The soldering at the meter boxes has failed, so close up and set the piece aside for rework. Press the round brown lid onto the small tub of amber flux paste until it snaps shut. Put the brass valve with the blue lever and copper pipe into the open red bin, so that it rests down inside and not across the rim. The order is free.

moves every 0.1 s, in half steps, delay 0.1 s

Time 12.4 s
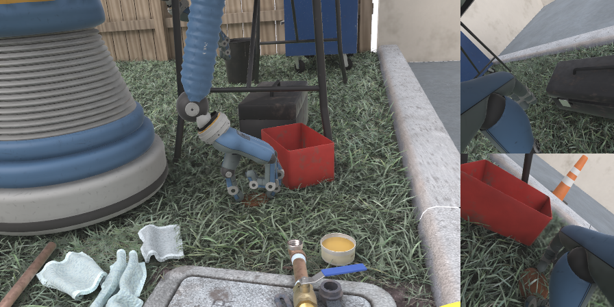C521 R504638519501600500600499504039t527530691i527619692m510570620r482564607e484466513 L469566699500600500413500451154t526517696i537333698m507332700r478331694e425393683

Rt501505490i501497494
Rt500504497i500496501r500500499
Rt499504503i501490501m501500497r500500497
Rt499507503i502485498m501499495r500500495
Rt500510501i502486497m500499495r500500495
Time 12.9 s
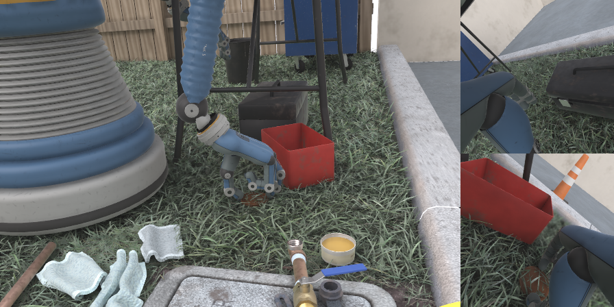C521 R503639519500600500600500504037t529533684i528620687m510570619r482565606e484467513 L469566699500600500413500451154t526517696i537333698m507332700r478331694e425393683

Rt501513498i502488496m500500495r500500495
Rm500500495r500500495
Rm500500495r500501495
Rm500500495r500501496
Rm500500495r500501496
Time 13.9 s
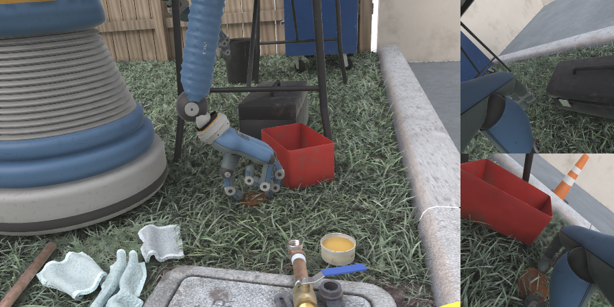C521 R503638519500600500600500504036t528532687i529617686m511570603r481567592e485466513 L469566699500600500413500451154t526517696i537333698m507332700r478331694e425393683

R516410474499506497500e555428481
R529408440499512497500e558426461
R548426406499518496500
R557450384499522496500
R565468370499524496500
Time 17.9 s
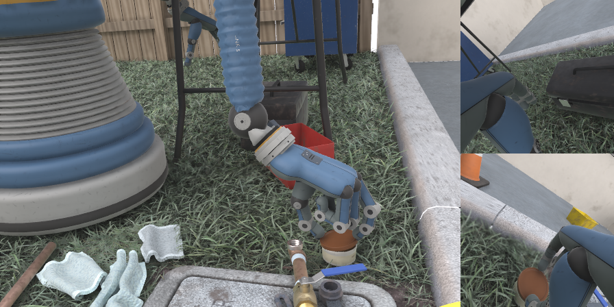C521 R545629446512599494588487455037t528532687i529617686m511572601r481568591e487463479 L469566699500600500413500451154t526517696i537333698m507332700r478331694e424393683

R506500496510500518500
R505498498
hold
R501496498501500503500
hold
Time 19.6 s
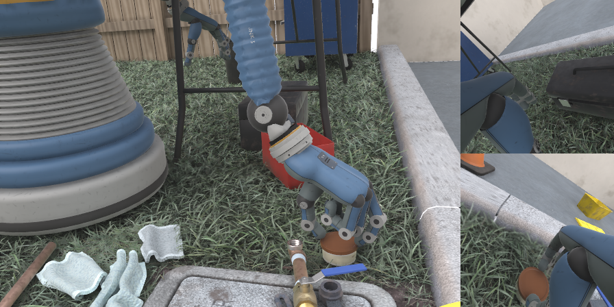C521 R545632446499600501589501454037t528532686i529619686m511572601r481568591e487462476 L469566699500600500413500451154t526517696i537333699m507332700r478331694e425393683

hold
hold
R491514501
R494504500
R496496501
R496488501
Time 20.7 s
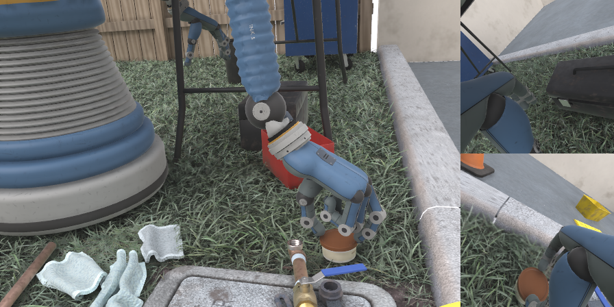C521 R545629446500600500589500454037t528531687i529617686m511572601r481568591e489459476 L469566699500600500413500451154t526517696i537333698m507332700r478331694e424393683

R499494502
hold
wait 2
R514494507
R531492515
R548492521
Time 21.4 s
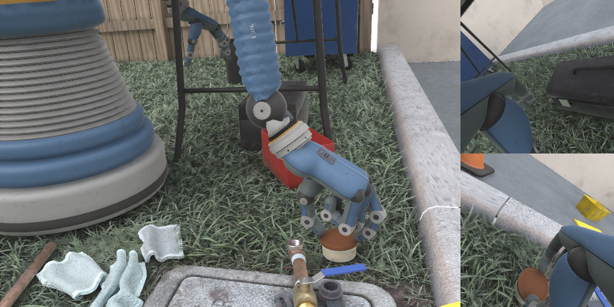C521 R546629447500600500589500454037t528531687i529617686m511572601r481568591e489459476 L469566699500600500413500451154t526517696i537333698m507332700r478331694e424393683

R553490523
R550490522
R543492522
R530498517
R516506508
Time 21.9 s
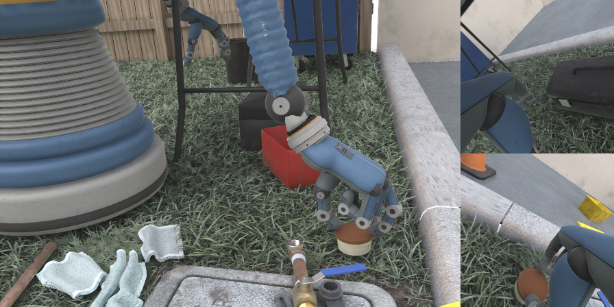C521 R556629451499600500589501454037t528531687i529617686m511572601r481568591e488462480 L469566699500600500413500451154t526517696i537333698m507332700r478331694e424393683

R504508501
R499508502
hold
hold
hold
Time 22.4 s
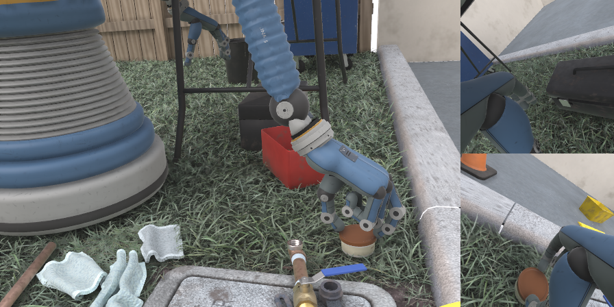C521 R557631452499600500589500454037t528531687i529617686m511572601r481568591e486465481 L469566699500600500413500451154t526517696i537333699m507332700r478331694e424393683

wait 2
Rt500506498i501495499
Rt501500500i500499500
Rt499499503i499502503
Rt500496506i499502505
R496494499t499499507i499502507
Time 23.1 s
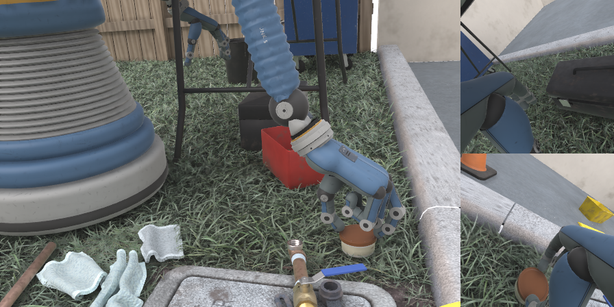C521 R557631452500600500589500454038t528531687i529618687m511572601r481568591e485465481 L469566699500600500413500451154t526517696i537333698m507332700r478331694e424393683

Rt500496508i499508511m500499504r500499504
Rt499493506i499508508m500498511r500498508
Rt496494504i499506505m500497512r500496510
Rt496495502m500499511r500498510
Rt501498501m500501507r500499507
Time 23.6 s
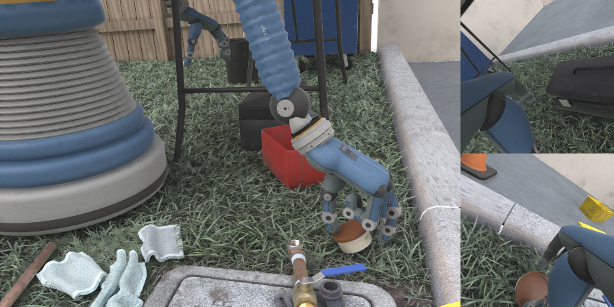C521 R557631452499600501589501454054t526519698i526628700m511569613r482565600e486464481 L469566699500600500413500451154t526517696i537333698m507332700r478331694e424393683

Rt504500501m500501505r500500505
Rt505502500
R498492499m500500502
R498488499t502505499r500500501
R499482497t501505499
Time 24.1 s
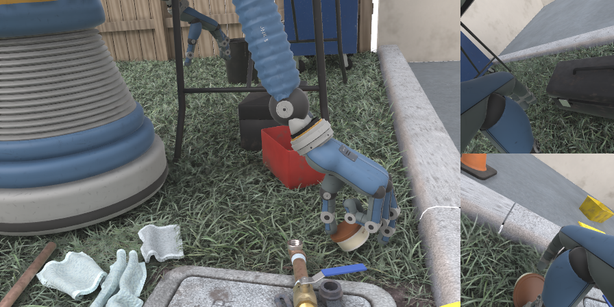C521 R557631452499600500589501454056t528517699i526628700m511570619r482565606e486465481 L469566699500600500413500451154t526517696i537333698m507332700r478331694e424393683

R499478497
R497466497t500502500
R492448497t499501500
R471436492t498500500
R444434485t498500500
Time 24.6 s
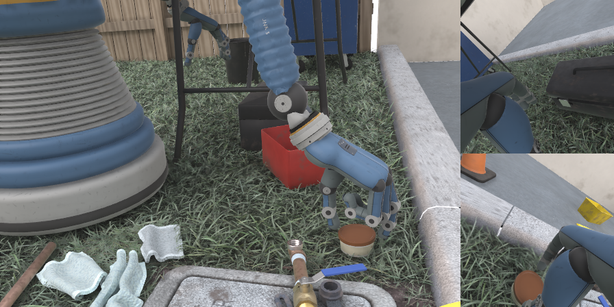C521 R557626451500600500589499454051t529522698i526628700m511570620r482565607e491459481 L469566699500600500413500451154t526517696i537333698m507332700r478331694e424393683

R424446482
R423460484
R440474490
hold
hold
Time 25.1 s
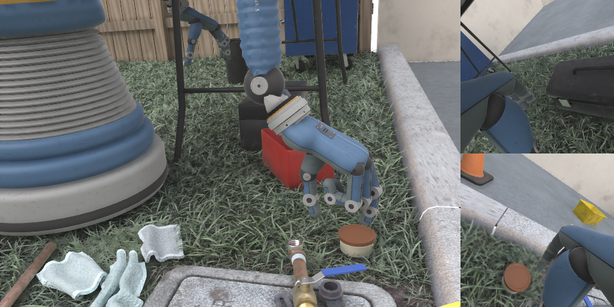C521 R545617448501600499589498454051t527522698i526628700m511570620r482565607e498445475 L469566699500600500413500451154t526517696i537333698m507332700r478331694e424393683

hold
hold
hold
hold
Rt499498500i501502500m500500501
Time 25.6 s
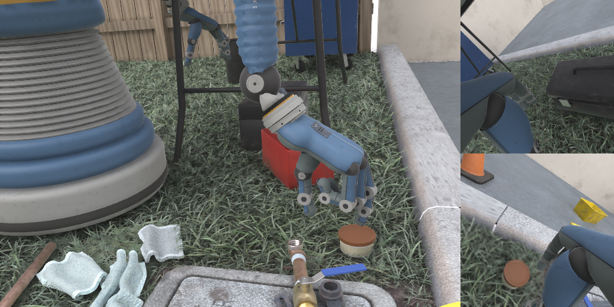C521 R543616448500600500589500454051t527522698i526628700m511570620r482565607e498444474 L469566699500600500413500451154t526517696i537333699m507332700r478331694e424393683

Rt499490502i503512502m499502518
Rt499477502i507526502m498519551
Rt501472500i510527500m499565573
Rt501472497i511521498m501584560
Rt500481496i509515496m502569527
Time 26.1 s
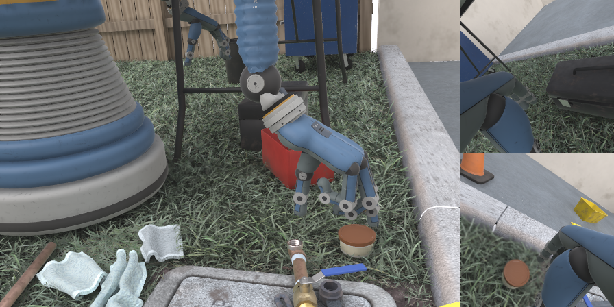C521 R543616448500600500589500454109t527497699i535655701m509607687r482565607e498444474 L469566699500600500413500451154t526517696i537333698m507332700r478331694e424393683

Ri505509498m502536503
Rt500497499m501519499
hold
hold
hold
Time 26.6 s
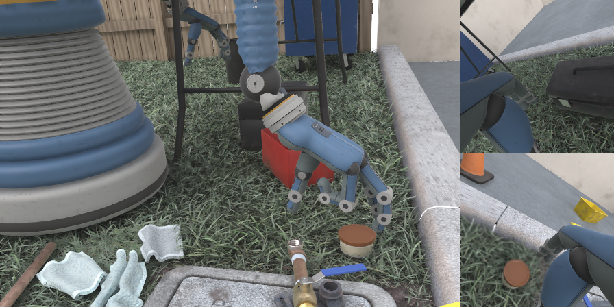C521 R543616448500600500589500454154t527482696i542667699m511668700r482565607e498444474 L469566699500600500413500451154t526517696i537333698m507332700r478331694e424393683

R487498493494494500500t500515502i500489501m500491500e496510501
R474502484489486502500t500518502i500485501m500488500e493516508
R455508476481476506500t500516501i500487500m500488500e492524518
R443514469474470508500t500511500i500490500m500488500e488530528
R436518465470466508500t500511500i500488500m500488500e486538533
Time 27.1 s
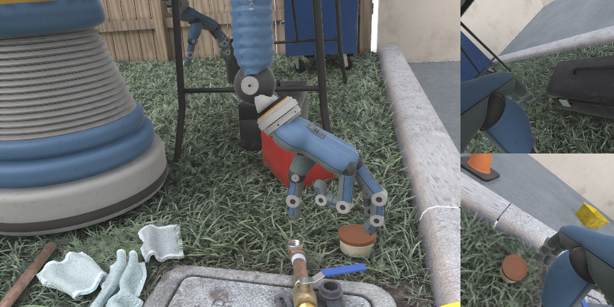C521 R539617446498600493592499462127t527501698i542651700m511656700r482565607e498444475 L469566699500600500413500451154t526517696i537333698m507332700r478331694e424393683

R432518464470466508500t500513500i500488500m500488500e484542539
R434518464470464508500t500512500i500489500m500488500
R436516465471466509500t500510500i500489500m500488500
R445514470475472506500t500509500i500488500m500488500
R457510477479480505500t500508500i500490500m500488500
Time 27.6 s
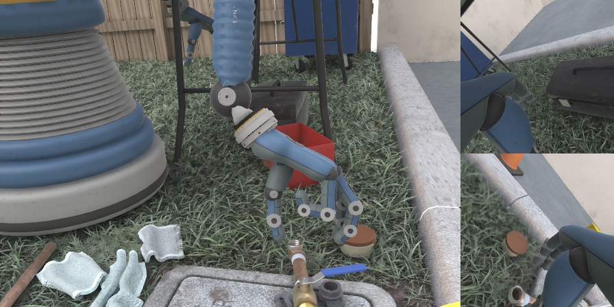C521 R526621437497596473599499485091t527518698i542633700m511636700r482565607e495451481 L469566699500600500413500451154t526517696i537333698m507332700r478331694e424393683

R474504484486488504500t500502500i500495500m500495500
Rt500501500i500498500m500495500
Rt500498500m500499500
R496496499t500506499i500496499m500496499r500500498
R498496499500500500500t500502500i500499500m500499500r501500500
